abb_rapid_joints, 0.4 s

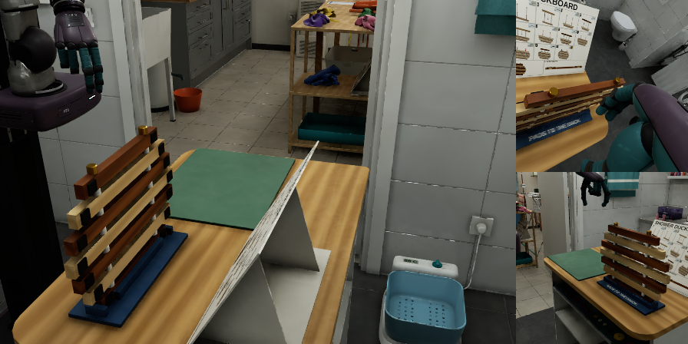R joints -10 -6 -43 115 -23 34 31, 392 -251 382, 1 0 -100, 65 -76 0, 60, tips 15 9 124, 24 84 126, 6 85 126, -10 40 66, -21 39 60. Torso joints 752. Base. Camera 1011 -1160 689, -26 86 -44, 96 28 0
MoveAbsJ [-10.3,-5.6,-43.2,115.5,-23.2,34.2,30.6], vmax, fine, tool0;
g_MoveTo 59.8;
Set_thumb [15.0,9.4,124.1];
Set_index [23.6,83.8,125.8];
Set_middle [5.9,84.5,125.6];
Set_ring [-9.8,40.3,66.3];
Set_little [-21.1,38.8,59.8];
Set_torso [752.0];
Set_base [0.0,0.0,0.0];

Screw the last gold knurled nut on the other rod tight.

MoveAbsJ [-8.2,-13.5,-41.2,117.9,-28.3,38.8,31.2], vmax, fine, tool0;
g_MoveTo 60.1;
Set_thumb [15.0,9.1,124.5];
Set_index [23.6,84.0,125.8];
Set_middle [5.9,84.6,125.5];
Set_ring [-9.8,40.1,65.5];
Set_little [-20.8,38.7,59.8];
Set_base [0.0,0.1,0.0];
